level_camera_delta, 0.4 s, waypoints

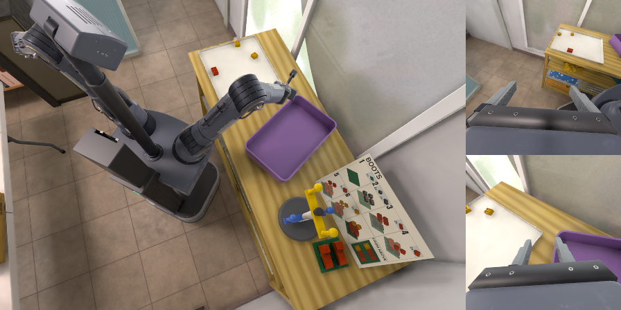R 290 977 722, 34 70 63, 88 0 -48, 48. L -622 839 811, 61 62 50, 63 0 -77, 110. Base. Camera 1156, 2 94 35, 100 -2 0

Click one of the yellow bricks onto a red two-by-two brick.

R462529638502508499500 L500500500500500500500 B500500500
